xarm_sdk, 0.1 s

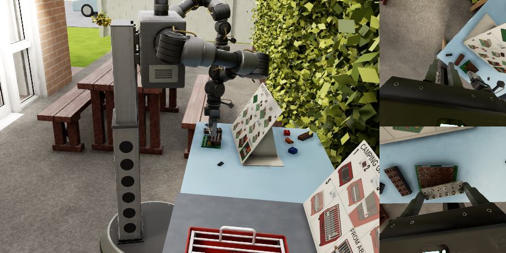R 300 -1 82, 0 0 -100, -5 -100 0, 95. L 396 301 318, 0 1 -100, 24 -97 -1, 25. Base. Camera -80 -1591 804, 15 90 -40, 99 -15 3
right.set_servo_cartesian([300.1, -1.1, 82.0, -179.9, 0.2, -3.0])
right.set_gripper_position(733)
left.set_servo_cartesian([395.8, 300.6, 318.3, -179.5, 0.0, 14.0])
left.set_gripper_position(190)
base.move(0.0, 0.0, 0.0)

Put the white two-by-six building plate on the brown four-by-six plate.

right.set_servo_cartesian([302.2, 6.9, 81.9, -179.9, 0.2, -13.0])
right.set_gripper_position(657)
left.set_servo_cartesian([395.8, 300.3, 318.5, -179.5, 0.0, 14.0])
